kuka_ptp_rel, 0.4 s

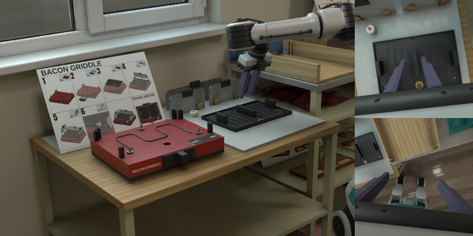R joints 139 0 -111 59 141 -100 54, 441 9 457, 0 0 -100, 0 -100 0, 128. L joints 58 81 -69 118 63 -74 65, 439 418 105, 31 14 -94, 41 -91 0, 38. Torso joints 334. Base. Camera -1425 1049 698, 93 -18 -33, -21 -98 -4

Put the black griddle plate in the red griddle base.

R: PTP_REL {A1 -0.05, A2 -0.03, A3 -0.01, A4 -0.09, A5 -0.01, A6 -0.03, A7 -0.05}
L: PTP_REL {A1 -1.17, A2 -1.44, A3 -0.81, A4 -0.80, A5 -1.87, A6 0.99, A7 1.15}
